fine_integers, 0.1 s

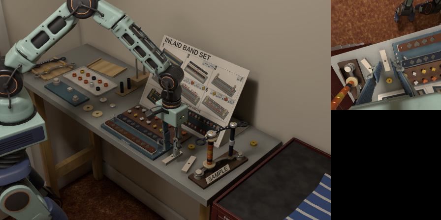R 454 -334 52, 1 0 -100, -21 98 -1, 34. Base. Camera -276 -1412 1093, 45 69 -56, 84 -55 0
45431,-33354,5222,-3243,31180,-69,3382,0,0,0

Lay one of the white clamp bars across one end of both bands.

45399,-33401,5076,-3222,31180,-79,3382,3,-9,0
